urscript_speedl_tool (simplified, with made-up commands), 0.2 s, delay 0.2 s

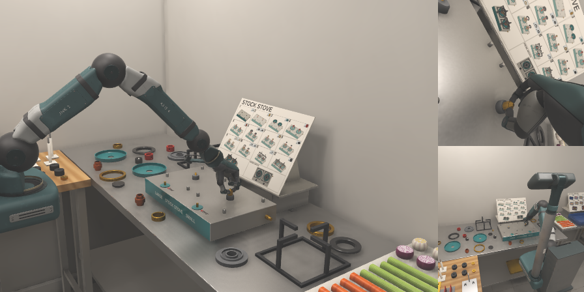R 51 599 1419, 19 96 -20, 75 -1 67, 4, tips 16 33 107, 18 59 108, 7 44 64. Base. Camera 695, 0 29 96, 100 -1 0

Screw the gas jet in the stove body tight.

speedl(in_tool([0.009, -0.001, 0.001, 0.04, 0.70, 0.99]), a=5)
rq_move(255)
set_thumb([0.000, 0.000, 0.000])
set_index([0.000, 0.000, 0.000])
set_middle([0.000, 0.000, 0.000])
set_base([0.000, 0.000, 0.00])
